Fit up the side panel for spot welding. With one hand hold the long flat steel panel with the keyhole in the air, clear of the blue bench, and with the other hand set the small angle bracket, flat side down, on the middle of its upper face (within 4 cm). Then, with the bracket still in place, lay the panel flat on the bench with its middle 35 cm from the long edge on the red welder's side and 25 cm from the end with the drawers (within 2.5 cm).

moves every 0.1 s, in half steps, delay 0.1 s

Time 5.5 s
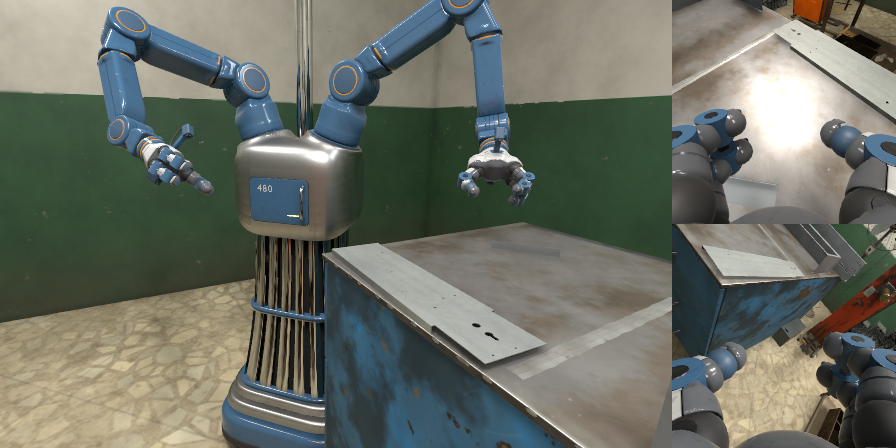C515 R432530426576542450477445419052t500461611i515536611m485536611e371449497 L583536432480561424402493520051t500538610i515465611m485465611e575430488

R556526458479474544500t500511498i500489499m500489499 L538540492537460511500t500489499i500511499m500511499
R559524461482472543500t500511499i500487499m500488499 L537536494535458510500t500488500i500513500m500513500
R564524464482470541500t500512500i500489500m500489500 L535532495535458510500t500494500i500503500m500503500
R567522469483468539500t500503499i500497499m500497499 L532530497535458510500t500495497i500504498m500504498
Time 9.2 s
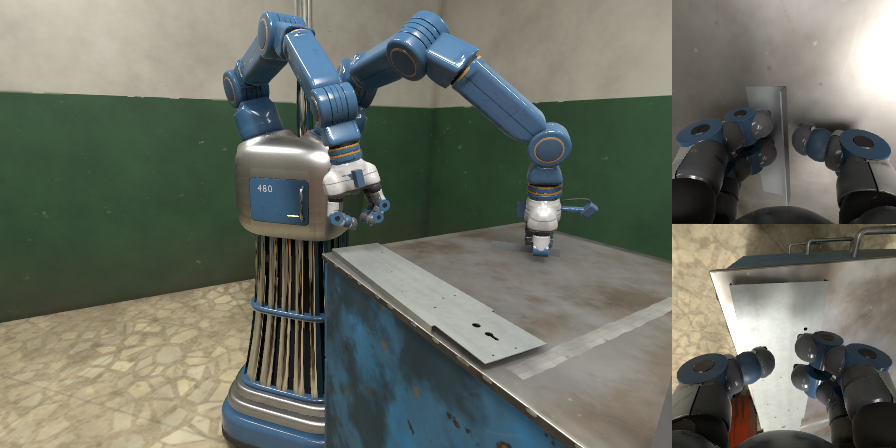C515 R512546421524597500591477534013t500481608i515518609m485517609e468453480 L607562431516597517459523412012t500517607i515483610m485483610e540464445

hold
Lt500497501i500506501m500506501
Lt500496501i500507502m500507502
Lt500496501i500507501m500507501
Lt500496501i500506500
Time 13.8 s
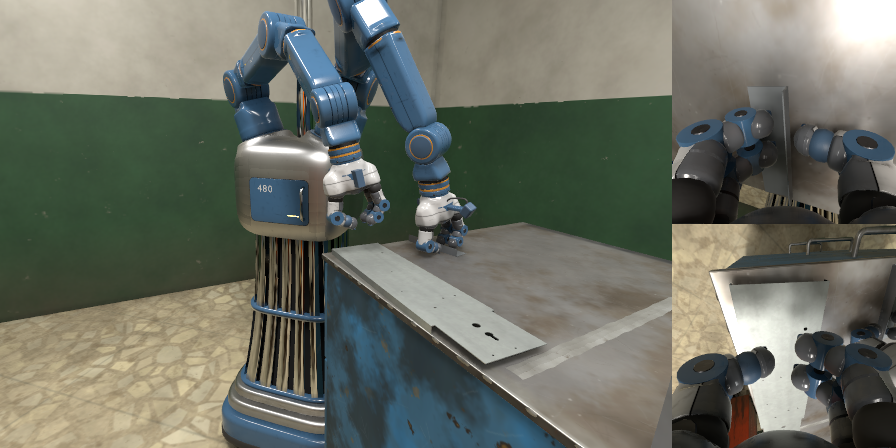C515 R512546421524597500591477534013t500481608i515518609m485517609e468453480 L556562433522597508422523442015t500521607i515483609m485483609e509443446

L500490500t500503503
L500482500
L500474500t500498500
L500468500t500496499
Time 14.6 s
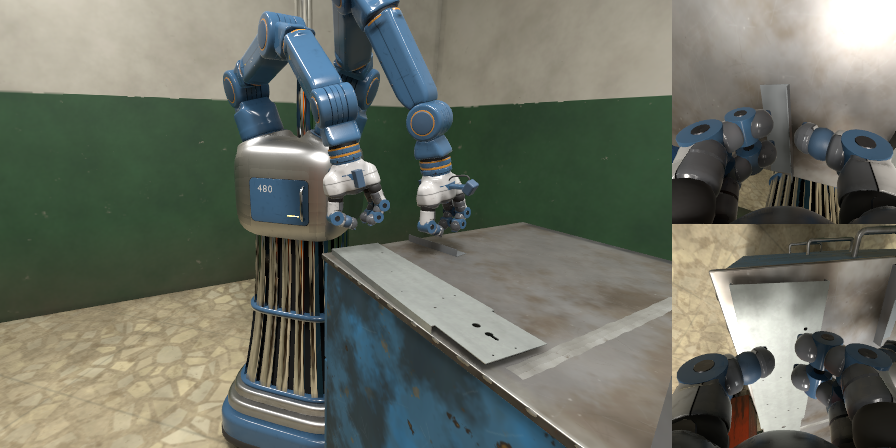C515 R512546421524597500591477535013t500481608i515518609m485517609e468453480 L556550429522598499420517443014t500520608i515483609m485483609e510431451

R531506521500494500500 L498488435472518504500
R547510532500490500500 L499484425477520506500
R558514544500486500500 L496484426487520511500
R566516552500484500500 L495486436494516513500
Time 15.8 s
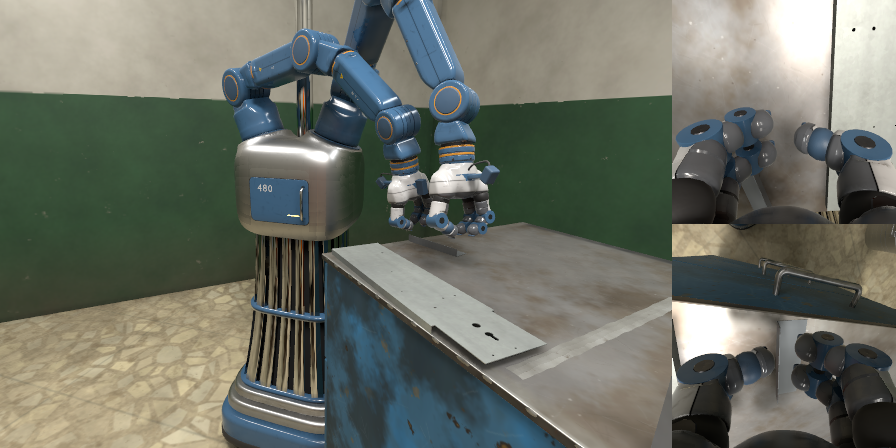C515 R545553448523597507578477558013t500481608i515518609m485517609e487459492 L555546405507598481408499461014t500519608i515483609m485483609e523430452

R500500500500500500500
hold
hold
R499504498
R497512495500502500500
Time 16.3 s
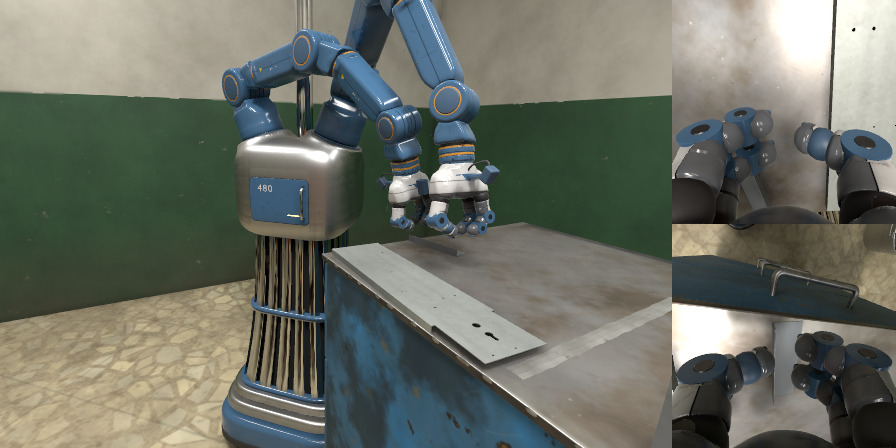C515 R545554448523597507578477558013t500481608i515518609m485517609e487460492 L555546405507598481408499461014t500519608i515483609m485483609e523430452

R497520495
R499526496
R501526498
R500524500
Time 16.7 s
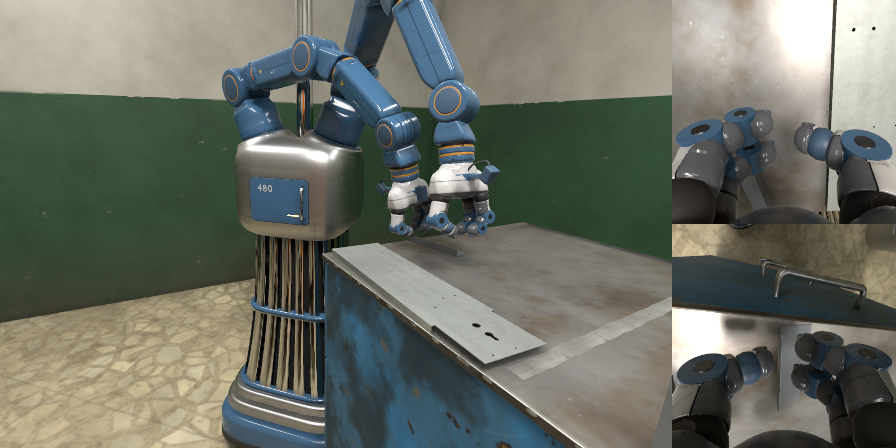C515 R544559447523597507579477557013t500481608i515518609m485517609e487465491 L555546405507598481408499461014t500519608i515483609m485483609e523430452

R500516500
R499512502
R500506500
R500504500500502500500
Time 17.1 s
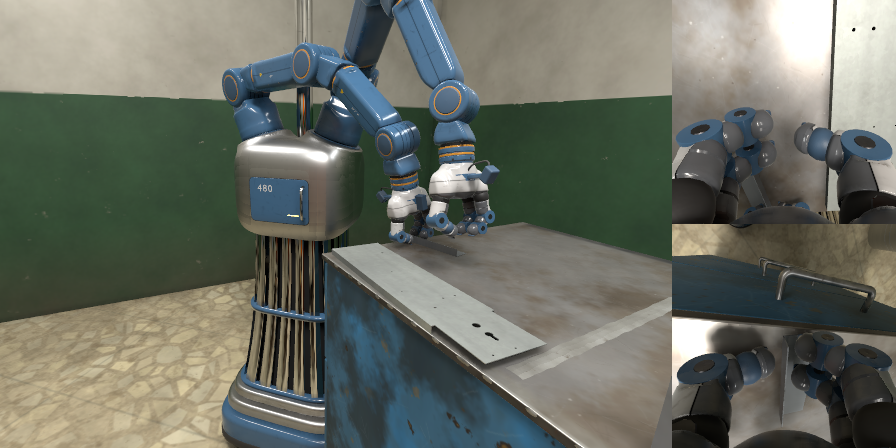C515 R544562447523597506579478557013t500482607i515518609m485517609e487467491 L555546405507598481408499461014t500519608i515483609m485483609e523430452

hold
hold
Rt500504501i500495500m500495501
hold
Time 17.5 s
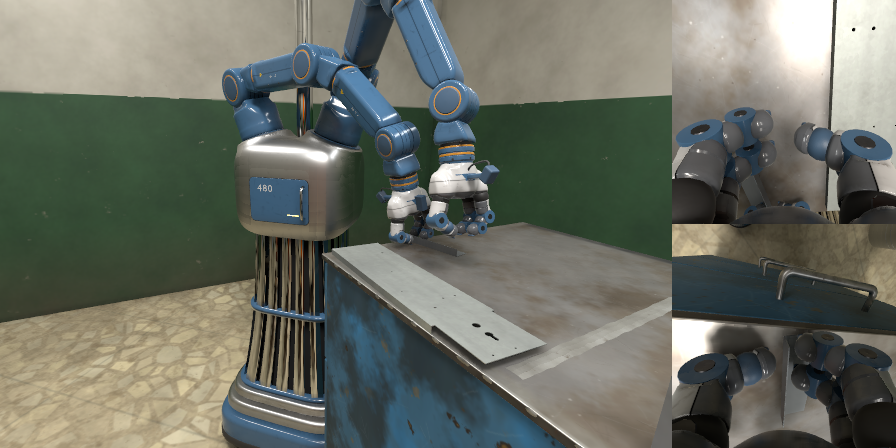C515 R544562447523597506579478557011t500483607i515517610m485517610e487467491 L555546405507598481408499461014t500519608i515483609m485483609e523430452

Rt500504501i500494501m500494502
Rt500504501i500493502m500492501
Rt500504501i500493501m500493500
Rt500504501i500494500m500494499
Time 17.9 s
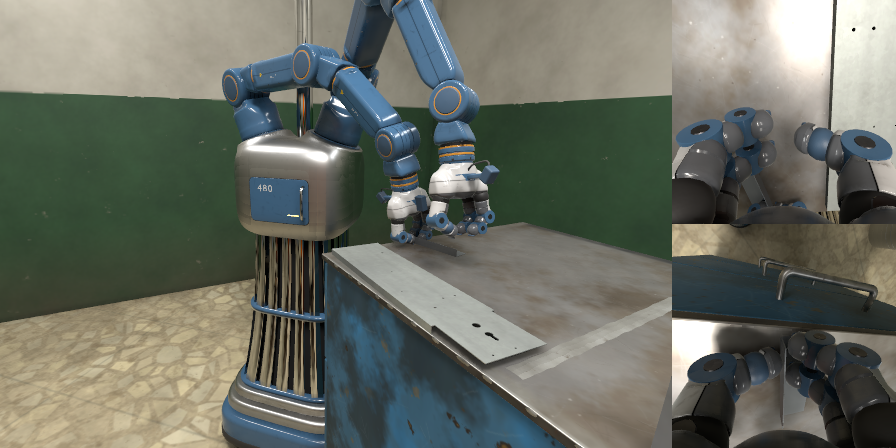C515 R544562447523597506579477557000t500488608i515510611m485510612e487467491 L555546405507598481408499461014t500519608i515483609m485483609e523430452

Rt500502498i500499498m500498498
Rt500506494i500497496m500494495
Rt500509490i500493493m500491492
Rt500509491i500492494m500490492
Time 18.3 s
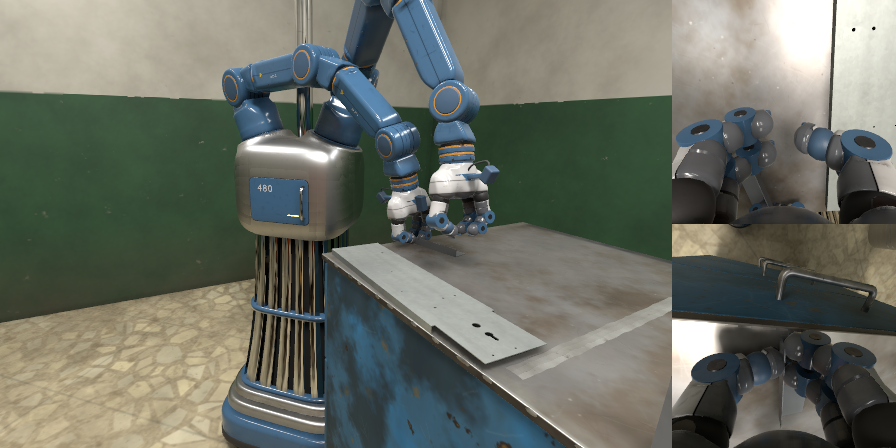C515 R544562447523597506579477557000t500490607i515509610m485509611e487467491 L555546405507598481408499461014t500519608i515483609m485483609e523430452

Rt500509492i500492495m500490493
R500494500 Lt500506500i500494500m500494500
R500484500m500491494 Lt500511500i500488500m500488500
R499468502 Lt500513500i500484500m500486500
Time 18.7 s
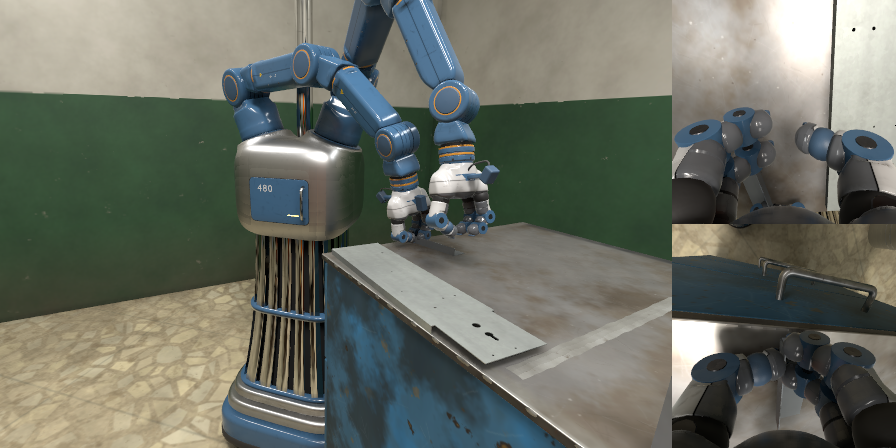C515 R544560447523597506579477557000t500490606i515508610m485508611e487466491 L555546405507598481408499461026t500526608i515477609m485477609e523430452

R499452502 Lt500518504i500481504m500483504
R494438498 Lt500519507i500481507m500481507
R479428494500498500500e490436507 Lt500520507i500482507m500480507
R454436487e473432499 Lt500519504i500482504m500480504
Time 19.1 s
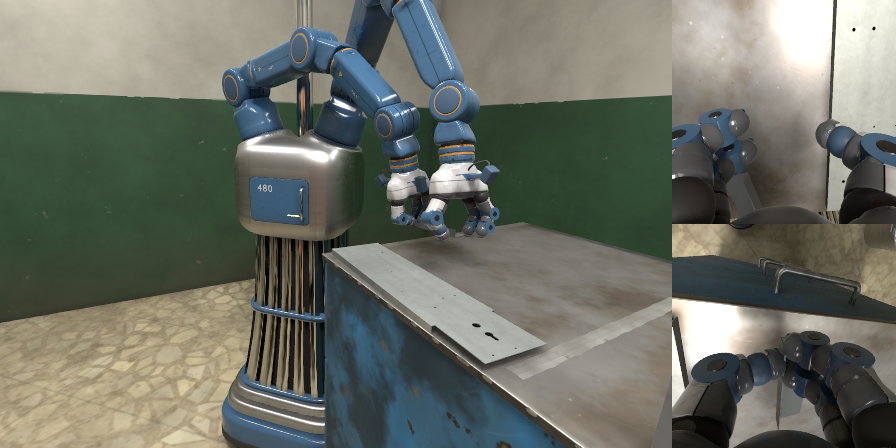C515 R542548446523597506579477557000t500490606i515508610m485508611e485454492 L555546405507598481408499461062t500543614i515458615m485459615e523431452

R427458479500498500500e455440483 Lt500519502i500480502m500479502
R410478472501496498500e447454474 Lt500521501i500480501m500479501
R404486470e441462473 Lt500517500i500481500m500481500
R406486473502498501500 L494500498
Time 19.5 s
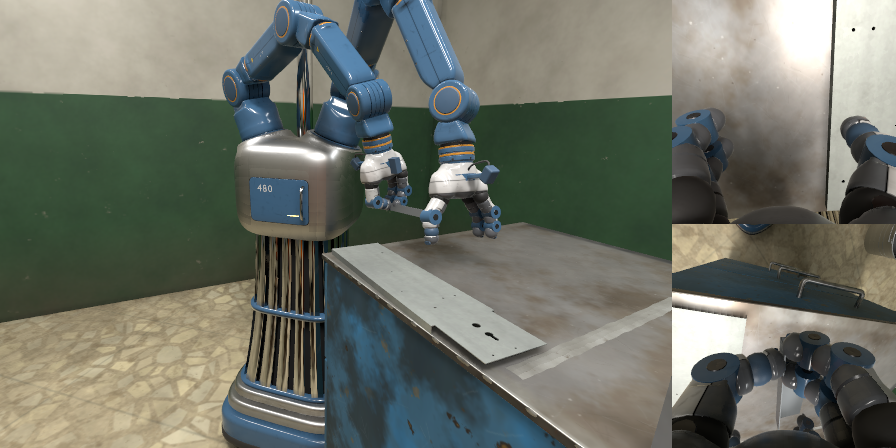C515 R523541441524597507578477558000t500490606i515508610m485508611e474442487 L555546405507598481408499461108t500566617i515436618m485435618e523431452

R408486473502496501500 L486500492t500504500
R415488476 L472502482502500501500t500503499
R427490479500498500500 L456506471504500501500
R442492483 L443508465504500501500
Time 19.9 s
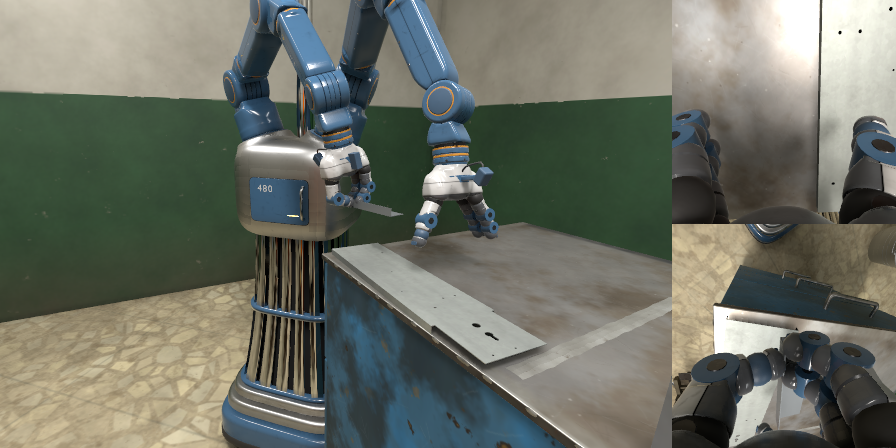C515 R503539435524597508576476560000t500490606i515508610m485508611e461437483 L547547399507598483408499461115t500572615i515429617m485429617e517433450

R460494488 L434508462506500502500
R475494493 L431508464506500502500
L437508467504500501500
L449506475504500501500
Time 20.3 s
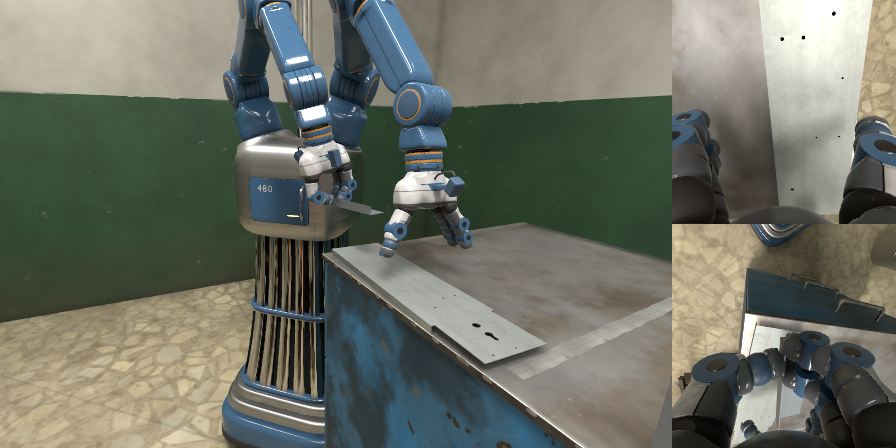C515 R498538434524597508576476560000t500490606i515508610m485508611e457436482 L532549392506599486408500461115t500572615i515429617m485429617e505439448

L465502484
L479500492
L490500497
hold
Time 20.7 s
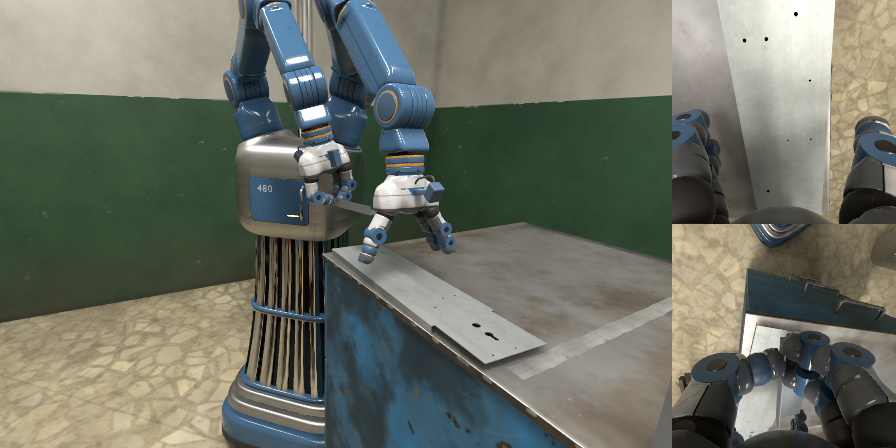C515 R498538434524597508576476560000t500490606i515508610m485508611e457436482 L529549390506599487408500460115t500572615i515429617m485429617e501442447

hold
hold
L502506499504500501500
L506514495507500504500
L509520492509500505500
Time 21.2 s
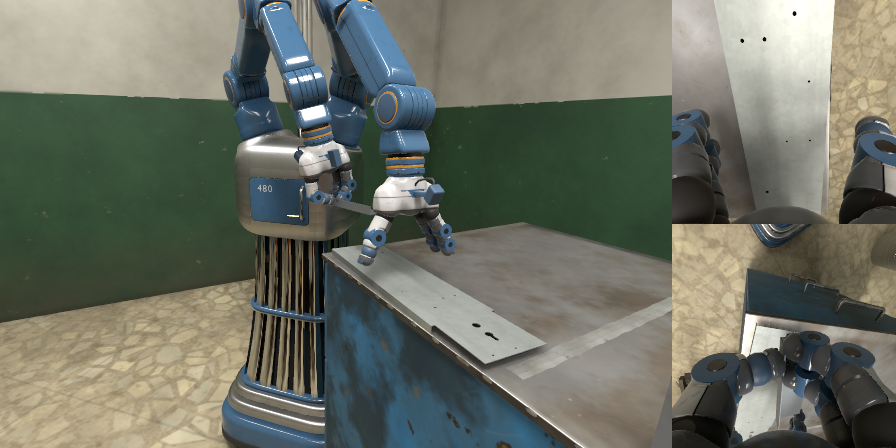C515 R498538434524597508576476560000t500490606i515508610m485508611e457436482 L529551389504600491408500460115t500572615i515429617m485429617e502444446

L508526488511500505500
L508532488513500506500
L509534492511500505500
L506532495507500504500
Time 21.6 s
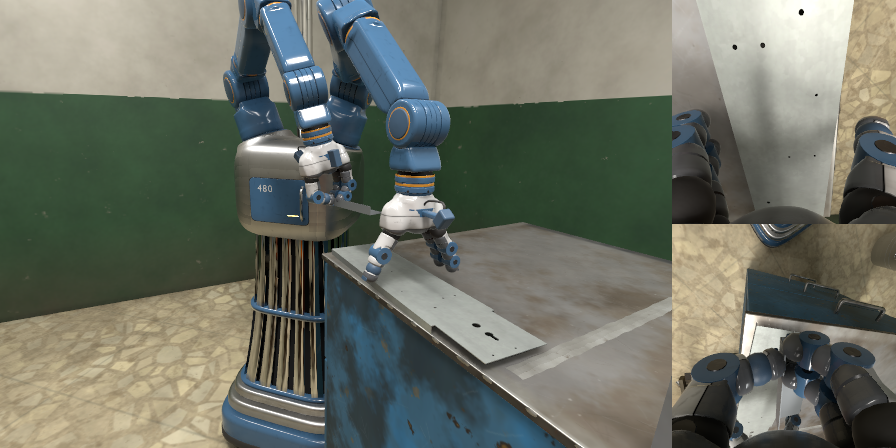C515 R498538434524597508576476560000t500490606i515508610m485508611e457436482 L531558387500600500408500460115t500572615i515429617m485429617e505455442

L501526498
L500520500
L500512500
L499508502
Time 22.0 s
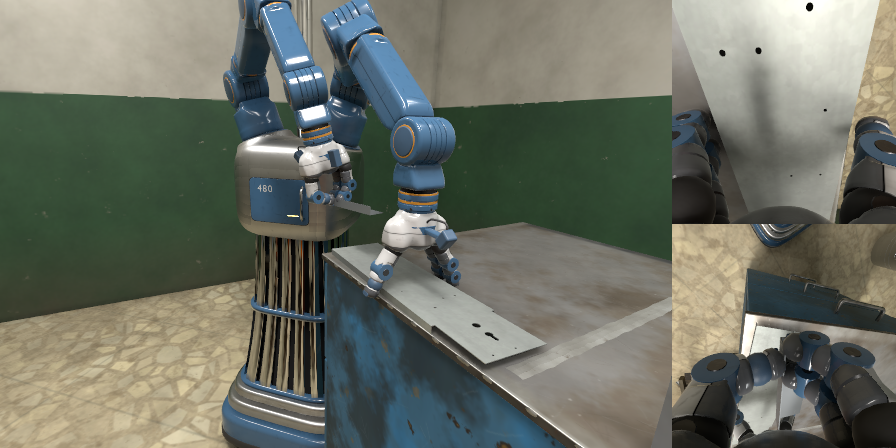C515 R498538434524597508576476560000t500490606i515508610m485508611e457436482 L531562386500600500408500461115t500572615i515429617m484428617e506459441

L501506502
Li500501501m501501501
Lm501502501
Lt500498501i500505501m500505501
Lt500490501i500510501m500510501
